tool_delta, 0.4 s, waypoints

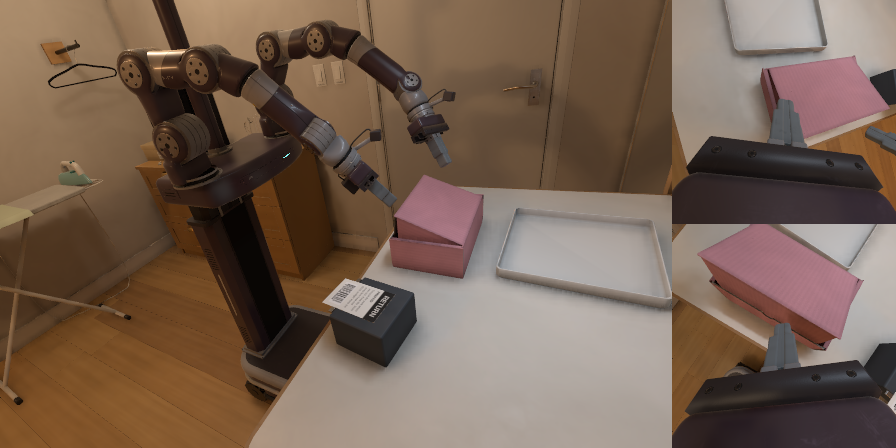R 61 363 729, 61 79 -3, 17 -17 -97, 0. L 223 334 839, 26 78 -56, -79 -16 -59, 0. Base. Camera 502, -9 48 87, 98 18 0

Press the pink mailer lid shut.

R482550477482497471500 L514547522496493532500 B500500500
